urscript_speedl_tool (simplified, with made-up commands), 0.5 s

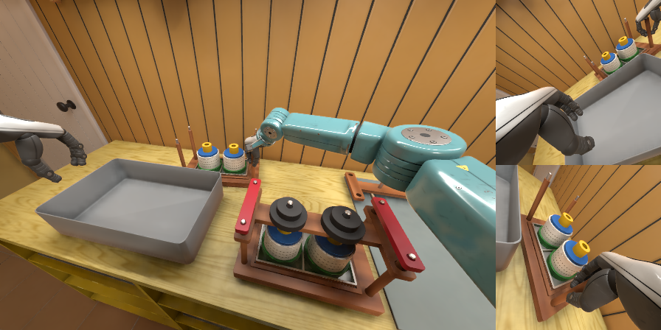R 19 363 526, 1 100 6, -44 -5 89, 7, tips 16 33 124, 21 57 125, 4 54 125. L -409 225 299, 0 100 1, 1 1 -100, 44, tips 15 -18 124, 21 -77 125, 4 -77 125. Base. Head -8 36. Camera 479, 0 58 81, 100 0 0

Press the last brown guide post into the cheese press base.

right: speedl(in_tool([0.001, -0.001, 0.031, 0.00, 0.00, 0.00]), a=5)
right: rq_move(255)
right: set_thumb([0.000, 0.000, 0.000])
right: set_index([0.000, 0.000, 0.000])
right: set_middle([0.000, 0.000, 0.000])
left: speedl(in_tool([0.000, 0.000, 0.000, 0.00, 0.00, 0.00]), a=5)
left: rq_move(137)
left: set_thumb([0.000, 0.000, 0.000])
left: set_index([0.000, 0.000, 0.000])
left: set_middle([0.000, 0.000, 0.000])
set_base([0.000, 0.000, 0.000])
set_head([0.00, 0.00])
